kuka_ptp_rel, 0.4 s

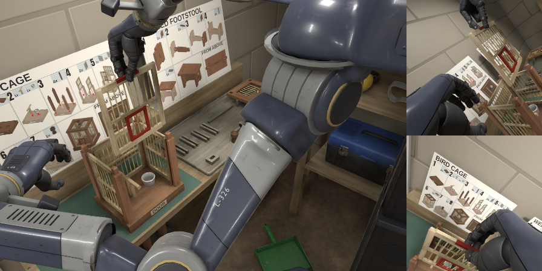R joints -13 97 -78 76 52 -101 94, 487 155 437, 8 13 -99, 98 -19 5, 1, tips 15 38 124, 24 53 126, 6 53 125, -9 41 59, -21 39 54. L joints 67 57 -53 58 114 -90 -82, 518 357 307, 26 -51 -82, -36 73 -57, 34, tips 15 -22 124, 21 -71 126, 4 -71 126, -13 -72 122, -28 -74 109. Torso joints 755. Base. Camera -2 604 751, 44 -66 -61, -85 -52 -5

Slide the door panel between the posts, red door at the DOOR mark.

R: PTP_REL {A1 -2.15, A2 -0.89, A3 -1.17, A4 -1.55, A5 -1.09, A6 -0.80, A7 2.48}
R: GRIP(0.0)
L: PTP_REL {A1 0.00, A2 0.01, A3 0.02, A4 -0.13, A5 0.03, A6 -0.07, A7 -0.09}
L: GRIP(34.9)
